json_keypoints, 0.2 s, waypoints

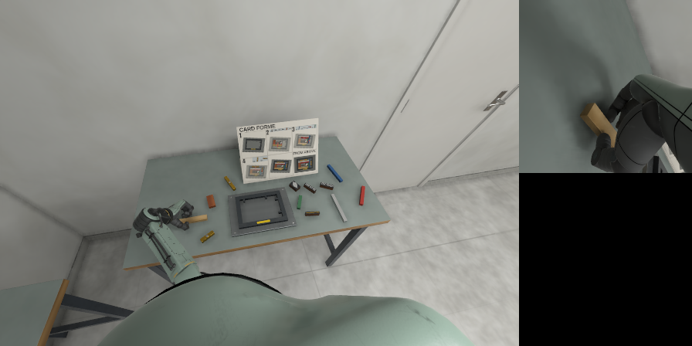R 640 11 8, -23 -37 -90, 93 -34 -10, 10, tips 22 35 129, 24 75 131, 8 52 90, -14 48 80. Base. Head -31 50. Camera 96 -40 876, 55 -34 -77, -52 -85 0
{"arm": {"points": [667.9, 54.6, 115.8, 626.3, 15.7, 9.1, 654.3, 5.4, 6.1], "thumb": [22.0, 34.6, 128.7], "index": [23.6, 75.2, 130.9], "middle": [7.8, 52.3, 89.5], "ring": [-13.7, 48.4, 79.7]}, "base": [0.0, 0.0, 0.000], "head": [-0.550, 0.873]}

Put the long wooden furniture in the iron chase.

{"arm": {"points": [667.9, 54.5, 115.5, 631.0, 13.9, 8.4, 649.6, 7.0, 6.4], "thumb": [23.1, 39.7, 126.7], "index": [24.6, 69.2, 127.9], "middle": [7.8, 52.3, 85.6], "ring": [-13.7, 48.4, 75.7]}, "base": [-0.2, 0.0, 0.000]}
